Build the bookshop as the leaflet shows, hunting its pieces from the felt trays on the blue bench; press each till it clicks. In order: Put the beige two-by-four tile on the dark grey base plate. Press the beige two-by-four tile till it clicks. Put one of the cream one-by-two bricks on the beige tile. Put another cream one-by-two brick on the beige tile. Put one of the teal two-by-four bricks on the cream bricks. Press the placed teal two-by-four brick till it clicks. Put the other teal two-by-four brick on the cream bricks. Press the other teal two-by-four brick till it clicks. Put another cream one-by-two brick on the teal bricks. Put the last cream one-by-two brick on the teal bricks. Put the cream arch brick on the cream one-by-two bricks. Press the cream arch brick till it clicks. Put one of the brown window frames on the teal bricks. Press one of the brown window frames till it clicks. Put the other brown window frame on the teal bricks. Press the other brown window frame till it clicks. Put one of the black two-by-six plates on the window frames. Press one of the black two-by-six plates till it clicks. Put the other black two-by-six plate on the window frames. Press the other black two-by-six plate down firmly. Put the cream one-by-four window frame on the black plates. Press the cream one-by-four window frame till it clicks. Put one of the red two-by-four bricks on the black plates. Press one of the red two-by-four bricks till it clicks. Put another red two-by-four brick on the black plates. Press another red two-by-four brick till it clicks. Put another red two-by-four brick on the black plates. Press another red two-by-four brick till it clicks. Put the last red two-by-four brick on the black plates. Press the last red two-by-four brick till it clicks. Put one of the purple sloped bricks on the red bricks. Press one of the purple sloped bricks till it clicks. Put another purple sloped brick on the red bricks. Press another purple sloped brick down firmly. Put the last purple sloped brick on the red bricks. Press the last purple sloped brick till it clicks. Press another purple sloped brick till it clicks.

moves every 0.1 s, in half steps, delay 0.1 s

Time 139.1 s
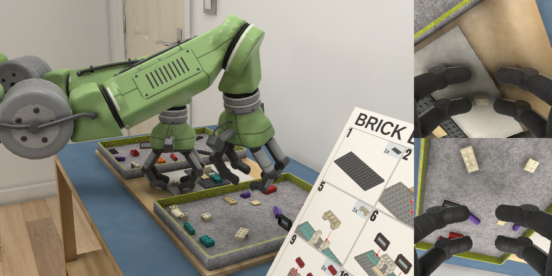C518 R521582439515597519421500561024t518480631i518520630m482520630r482480631e442544403 L484603477500600500400500505020t519518631i518482631m482482631r482518631e407546482

Lt500497500i500505500m500505500r500495500
Li500505500m500505500r500495500
Lt500497500i500505500m500502500r500498500
Lt500497500i500505500m500500499r500500499
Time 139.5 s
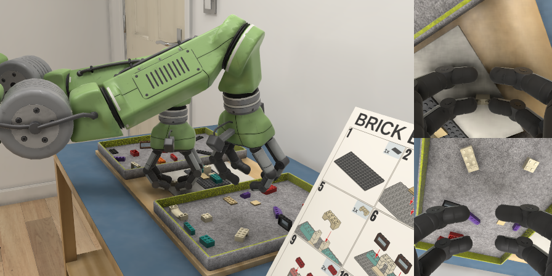C518 R522582439515597519421500561024t518480631i518520630m482520630r482480631e442544403 L484603477500600500400500505009t519513631i518488631m482487631r482514631e407546482

Lt500496500i500505500m500500499r500500499
Lt500496500i500505500
Lt500496500i500504500
Lt500496500
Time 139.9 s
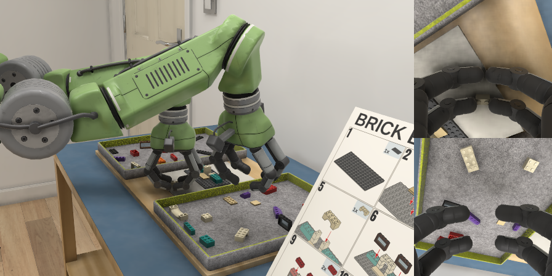C518 R522582439515597519421499561024t518480631i518520630m482520630r482480631e442544403 L484603477500600500400500505000t519509631i518493631m482486631r482514631e407546482

Lt500496500
Lt500499498i500504497m500504498r500497498
L497498501
L497494501t500499498i500506497m500505499r500495499
L497488501m500504499r500496499
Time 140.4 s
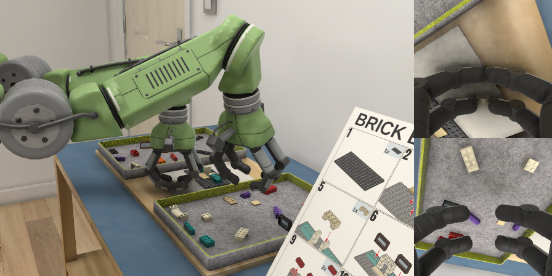C518 R522582439515597519421499561024t518480631i518520630m482520630r482480631e442544403 L484602478500600500400500505000t519508630i518495631m482487630r482514630e407546482

L498478499
L498470499
L497466501
L497468501
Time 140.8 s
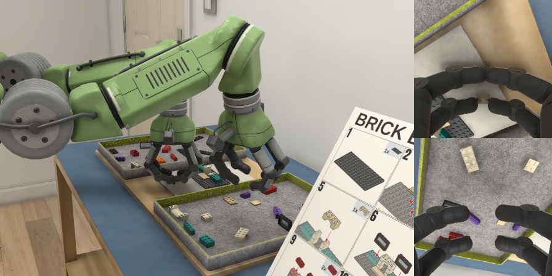C518 R522582439515597519421499561024t518480631i518520630m482520630r482480631e442544403 L484598477500600500400500505000t519508631i518496631m482487631r482513631e407545482

L497480501i500503498
Lt500498499
hold
Lt500499499
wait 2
L500498500
L500496500
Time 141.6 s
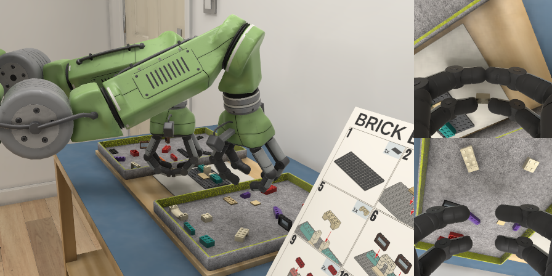C518 R522582439515597519421500561024t518480631i518520630m482520630r482480631e442544403 L484595478500600500400500505000t519508631i518496631m482487631r482513631e408543482

hold
hold
hold
L512492508501492498500
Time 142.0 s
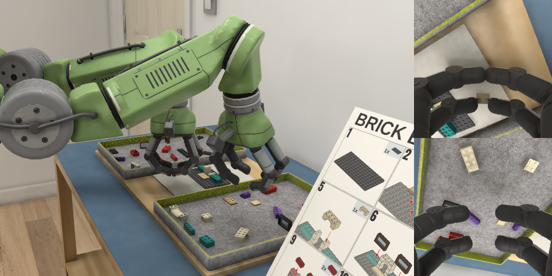C518 R522582439515597519421499561024t518480631i518520630m482520630r482480631e442544403 L484594477500600500400500505000t519508631i518496631m482487631r482513631e408542482

L528486515501480498500i500502498
L554486526501464498500
L570492534501452498500
L577502538502448496500
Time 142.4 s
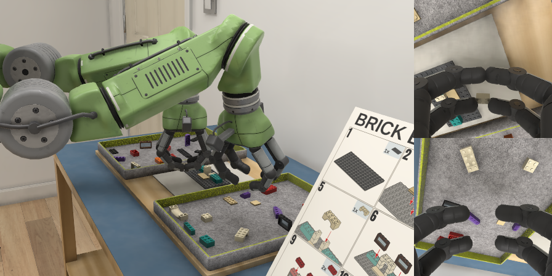C518 R521582439515597519421500562024t518480631i518520630m482520630r482480631e442544403 L492592481500600501401500488000t519508630i518495630m482487631r482513631e414540482

L572516535502450496500
L553520527502462496500
L534518517502474496500
L516510508502486496500
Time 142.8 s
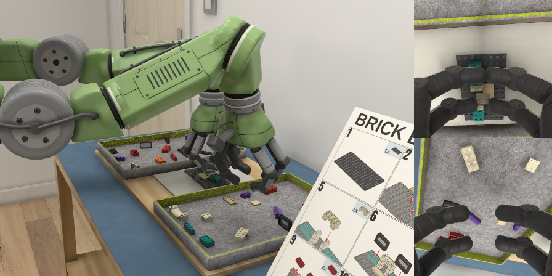C518 R522583439515597519421500562024t518480631i518520630m482520630r482480631e442544403 L506596487500600502409501458000t519508630i518495630m482487631r482513631e427535484

hold
hold
hold
hold
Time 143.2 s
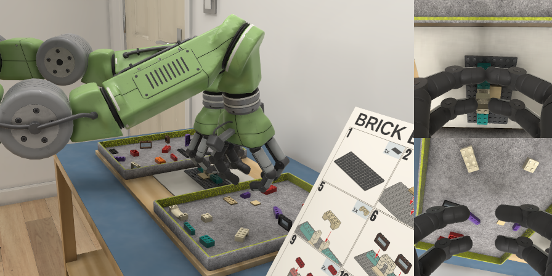C518 R521582439515597520421500561024t518480631i518520630m482520630r482480631e442544403 L507596488501600502411502455000t519508630i518495630m482487631r482513631e429535485

L496508503498500499500
L496514503497500501500
L496512503
L500502500497500501500
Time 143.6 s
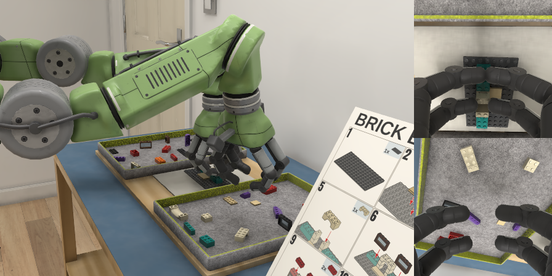C518 R522582439515597519421499561024t518480631i518520630m482520630r482480631e442544403 L507598488501600501411502455000t519508630i518495630m482487631r482513631e429536485

L497500501
L496498500
hold
L497500501
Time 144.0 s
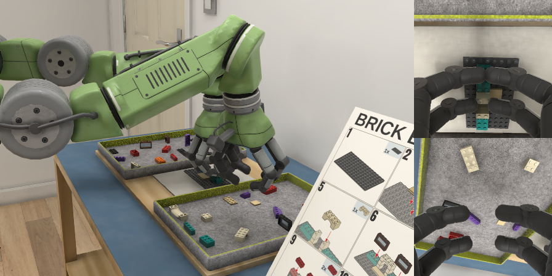C518 R522582439515597520421499561024t518480631i518520630m482520630r482480631e442544403 L507599488501600500411501454000t519508630i518495630m482487631r482513631e429536485

L499500502
hold
L498498499t500499499
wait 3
L497502501
L496508500
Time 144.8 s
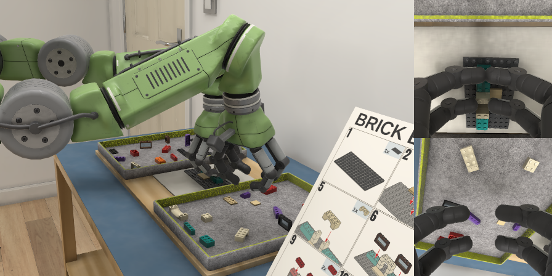C518 R522582439515597519421499561024t518480631i518520630m482520630r482480631e442544403 L507599488501600500411501455000t519508630i518495630m482487631r482513631e429536485

L493520501
L491530500
L491528500
L493524501
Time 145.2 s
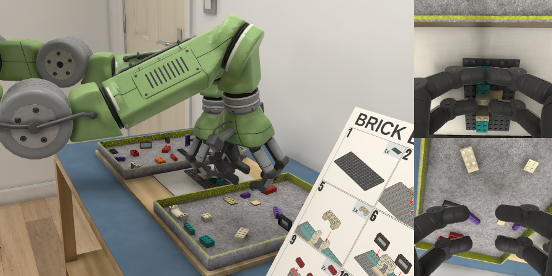C518 R521582439515597520421500561024t518480631i518520630m482520630r482480631e442544403 L507600488502600501411502455000t519508630i518495630m482487629r482514629e429537485

L496502503
L499488502t500497499i500505498m500508497r500493498
L499486502t500500499i500501499m500505498r500496499
Lt500506500i500492500m500500499r500500499
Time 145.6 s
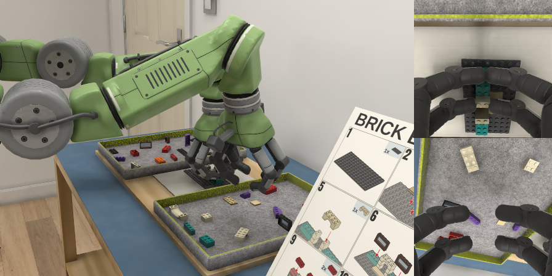C518 R522582439515597519421499561024t518480631i518520630m482520630r482480631e442544403 L507600488501600500411501455000t519508630i518496630m482486631r482514630e429537485

Lt500510502i500487501m500496500r500503500
Lt500508501i500487501m500496500r500504500
Li500492501m500496500
Lm500498500
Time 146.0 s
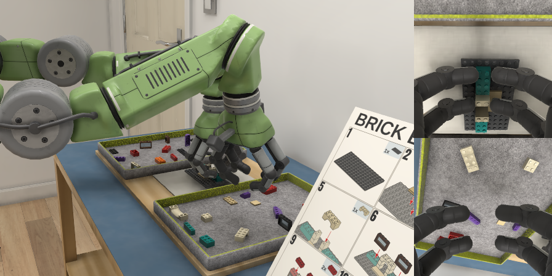C518 R521582439515597519421500561024t518480631i518520630m482520630r482480631e442544403 L507599488501600500411501455015t519516631i518486630m482484631r482516631e429536485

hold
L498496499
L498482499m500501500r500499500
L498468499
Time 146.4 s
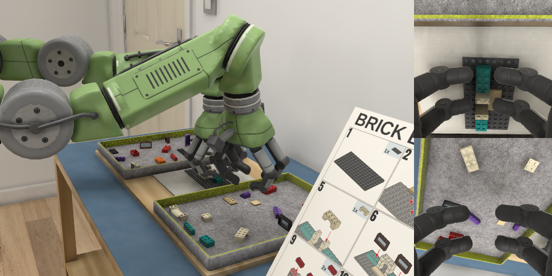C518 R522582439515597519421499561024t518480631i518520630m482520630r482480631e442544403 L507599488501600500411501455019t519518630i518483631m482482631r482518631e429536485

L497462501
L497466501
L497478501
hold
